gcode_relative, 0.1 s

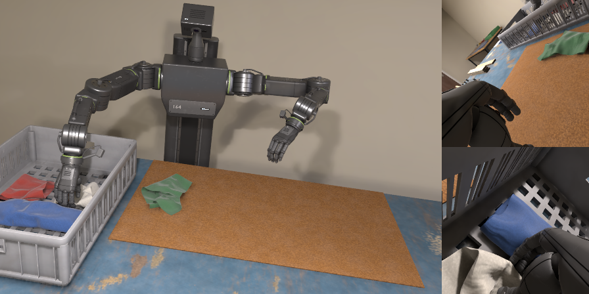R 685 -354 42, -27 5 -96, 95 -17 -28, 31, tips 13 17 104, 17 61 105, 3 61 105, -10 60 102, -23 63 92. L 507 290 148, 10 -10 -99, -70 70 -14, 40, tips 13 -13 104, 17 -65 105, 4 -66 105, -11 -66 102, -23 -67 91. Base. Camera 1892 -55 807, -90 10 -41, 6 99 10

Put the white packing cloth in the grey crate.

T1 G91 G1 X0.6 Y0.2 Z1.0 A0.0 B0.0 C0.0 S30.6
T2 G91 G1 X0.0 Y0.0 Z0.0 A0.0 B0.0 C0.0 S40.4
